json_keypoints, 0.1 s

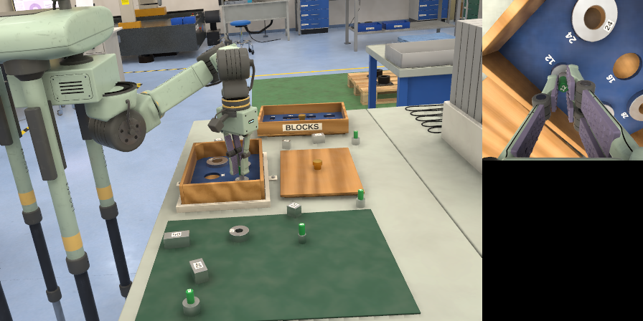R 541 -110 911, -1 0 -100, -77 64 1, 9. Base. Camera 604 -1160 1357, -5 92 -38, 100 3 -8
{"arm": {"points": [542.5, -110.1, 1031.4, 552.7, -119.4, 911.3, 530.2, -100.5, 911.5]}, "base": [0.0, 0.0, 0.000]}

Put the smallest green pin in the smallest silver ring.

{"arm": {"points": [542.4, -110.1, 1023.5, 551.7, -118.5, 903.4, 531.2, -101.3, 903.6]}}
